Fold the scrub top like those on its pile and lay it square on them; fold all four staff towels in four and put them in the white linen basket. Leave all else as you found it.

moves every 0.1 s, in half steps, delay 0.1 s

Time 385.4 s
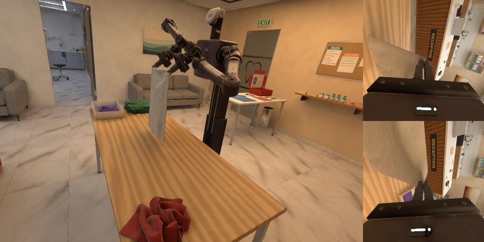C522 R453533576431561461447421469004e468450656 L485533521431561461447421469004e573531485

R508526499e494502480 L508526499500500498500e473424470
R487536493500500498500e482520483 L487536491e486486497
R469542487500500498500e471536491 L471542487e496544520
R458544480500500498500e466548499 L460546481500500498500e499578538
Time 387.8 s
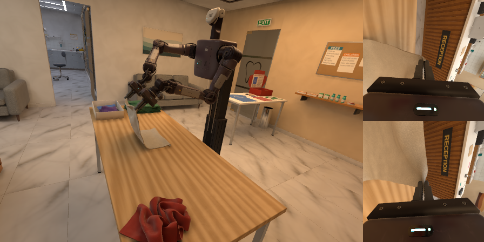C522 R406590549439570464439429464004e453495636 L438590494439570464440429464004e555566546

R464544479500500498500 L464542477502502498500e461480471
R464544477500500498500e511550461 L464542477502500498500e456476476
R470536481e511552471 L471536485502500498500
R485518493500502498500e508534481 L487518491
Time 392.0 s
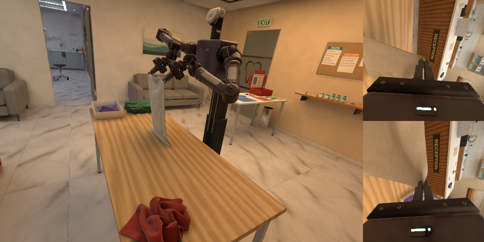C522 R447541572433563460446422468004e458467656 L479542517433563461446422468004e577544493

R532466521500500502500e528444494 L534464519498500500500
R530470519e528448494 L530468519498500502500
R521478512e520464496 L520476518498502502500e486462475
R513488507498502500500e512480497 L511486513e475446468
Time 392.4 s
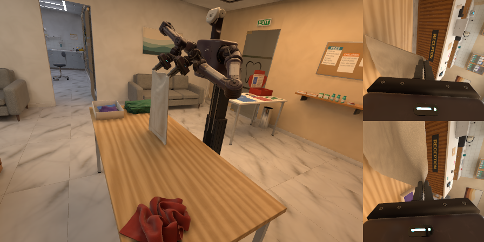C522 R453535576433562461446422468004e464456655 L485535521432562461446422469004e576537488

R509492505e508488497 L507492505e471440468
R509492505498500502500e508488499 L505492510e465428469
R509492505e508488499 L506490518500502502500e451408472
R509492507e508488499 L509492513e448390477
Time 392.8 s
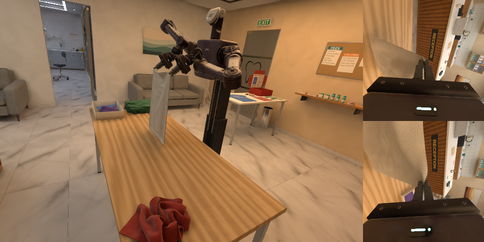C522 R454534576432562460447421469004e466453655 L486534523431562462447421469004e568520481

R509492507e508490501 L514494497498498500500e458394484
L511496493e478434496
L506498497
R504498502
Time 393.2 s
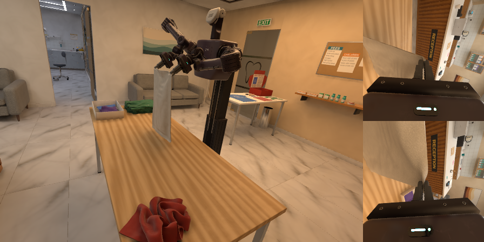C522 R455533577432562460447421469004e467451655 L487533522432562461447421469004e564505478

hold
hold
hold
hold
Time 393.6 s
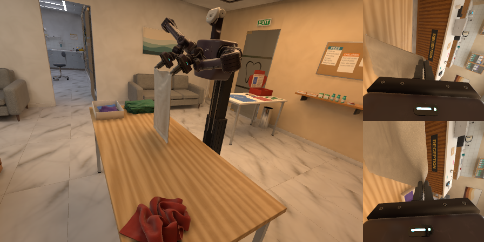C522 R455533577432562460447421469004e467451655 L487533521432562461447421469004e563505478

Re492510501 L502498504
R504498502 L503496506
Re492512499
L502498504498500500500
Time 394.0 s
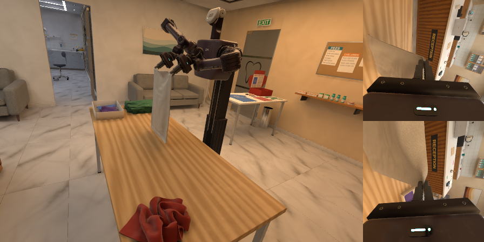C522 R455533577432562460447421469004e466452655 L487533522432562461447421469004e563504478

hold
hold
hold
hold
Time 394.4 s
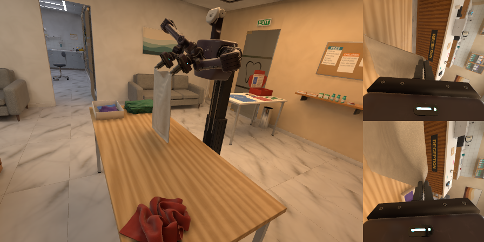C522 R455533577432562460447421469004e466453655 L487533522432562460447421469004e563504478

hold
hold
hold
hold
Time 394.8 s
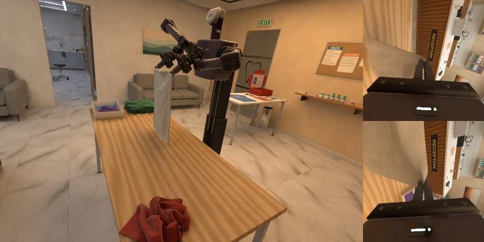C522 R455533577432562460447421469004e466453655 L487533522432562460447421469004e563504478

hold
hold
hold
hold
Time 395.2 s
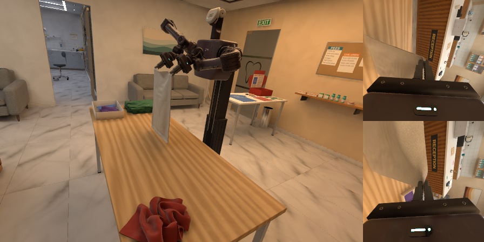C522 R455533577432562460447421469004e466453655 L487533522432562460447421469004e563504478

hold
hold
hold
hold
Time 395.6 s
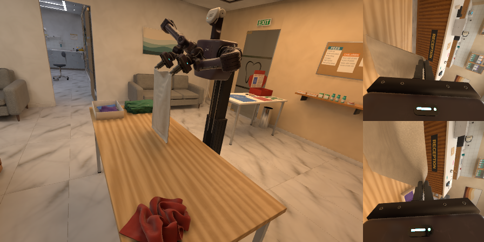C522 R455533577432562460447421469004e466453655 L487533522432562460447421469004e563504478

hold
hold
hold
hold
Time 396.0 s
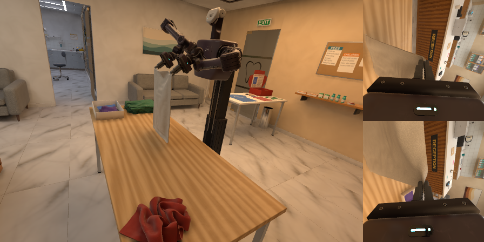C522 R455533577432562460447421469004e466453655 L487533522432562460447421469004e563504478

hold
hold
hold
hold
hold
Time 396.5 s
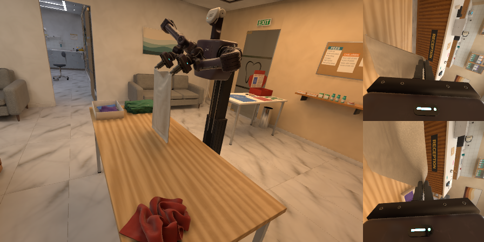C522 R455533577432562460447421469004e466453655 L487533522432562460447421469004e563504478

R498514500e501498490 L500514500
R494528497e502494480 L494528499e504536504
R489530491e496504482 L488530495e509552507
R485526489e489514491 L485526489e507552509
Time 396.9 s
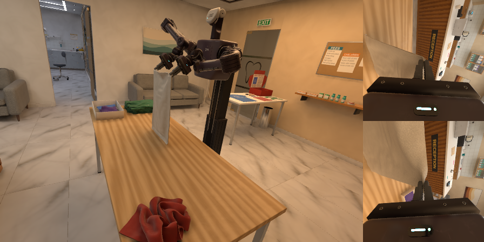C522 R455536577432562460447421469004e466452653 L486536522432562460447421469004e564507479

R479520488 L479520488e503552512
R473512486500500500500 L473514488500500500500e500560518
R469512485500500498500e479534516 L469510487e498572526
R466512483500500498500e479536516 L466510483500500500500e497578534
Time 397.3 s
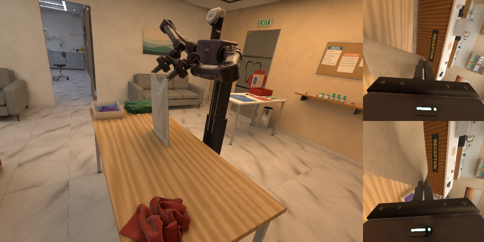C522 R449541573432562461446422469004e464455652 L481541518432562460446422469004e565519481

R464514481 L464514481500500498500e496580541
R464514479500500500500 L464516481e492582551
R464518477500500498500 L464518479500500500500e489584561
R468518479500500498500 L466518481500500500500e486580566
